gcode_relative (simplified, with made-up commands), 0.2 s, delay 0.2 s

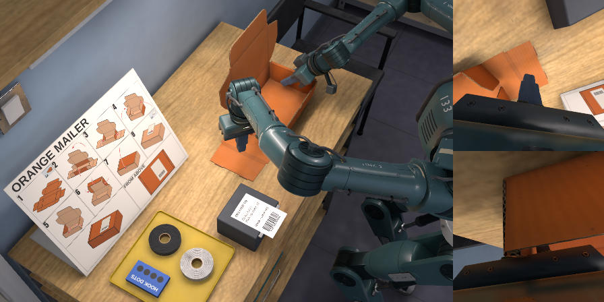R 555 -124 27, 63 0 -78, 0 100 0, 22. L 529 212 85, 1 1 -100, 63 77 1, 0. Base. Camera 160 909 1143, 30 -51 -81, -86 -51 0

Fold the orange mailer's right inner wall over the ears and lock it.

T1 G91 G1 X-3.1 Y1.3 Z38.5 A0.2 B6.8 C0.0 S22.5
T2 G91 G1 X3.7 Y12.3 Z-14.0 A0.0 B0.1 C7.6 S0.5
